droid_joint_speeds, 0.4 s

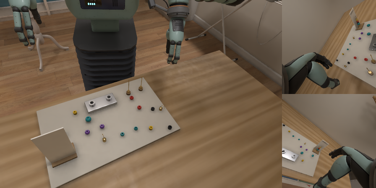R joints 106 78 -65 129 -130 105 -136, 436 -169 1134, 0 0 -100, 100 0 0, 81, tips 13 -10 103, 18 89 104, 3 90 105. L joints 69 79 -42 135 100 -104 102, 439 217 1045, 0 1 -100, -100 3 0, 40, tips 13 -12 105, 20 -63 106, 5 -66 105. Torso joints 230. Camera 895 31 1401, -63 14 -76, 13 99 8

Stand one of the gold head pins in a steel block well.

[0.00, 0.00, 0.00, 0.00, 0.00, 0.00, 0.00, 0.00, 0.000, 0.000, 0.000, 0.000, 0.000, 0.000, 0.000, 0.000, 0.000, -0.26, -0.52, -0.36, 0.11, -0.67, -0.15, 0.38, 0.70, 0.000, -0.008, 0.000, 0.000, 0.002, 0.000, 0.000, 0.010, 0.000, 0.001]
